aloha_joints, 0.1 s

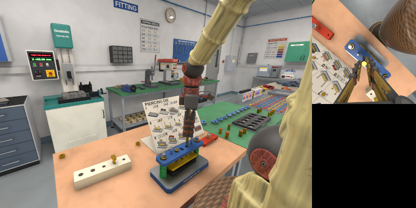R joints 11 -17 33 119 0 45 -65, 382 -68 192, -1 0 -100, -80 59 1, 16. Torso joints 238. Base. Camera -44 337 496, 83 -47 -29, -49 -87 1
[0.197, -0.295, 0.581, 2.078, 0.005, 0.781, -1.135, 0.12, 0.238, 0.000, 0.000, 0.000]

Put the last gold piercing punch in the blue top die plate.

[0.197, -0.285, 0.595, 2.081, 0.006, 0.755, -1.137, 0.00, 0.238, 0.000, 0.000, 0.000]
